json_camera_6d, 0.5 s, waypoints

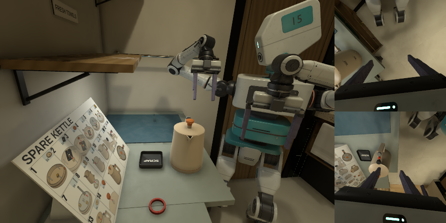R 165 -63 726, -7 99 -10, 100 7 -5, 70. L 345 101 575, -5 94 35, 91 18 -36, 128. Base. Camera 1261, 5 -94 -35
{"right": {"position": [0.165, -0.063, 0.726], "rotation": [0.043, 0.099, 0.994, 0.996, 0.068, -0.050], "gripper": 0.070}, "left": {"position": [0.345, 0.101, 0.575], "rotation": [0.401, -0.303, 0.864, 0.915, 0.180, -0.361], "gripper": 0.128}, "base": [0.000, 0.000, 0.000]}

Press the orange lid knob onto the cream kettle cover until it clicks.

{"done": true}
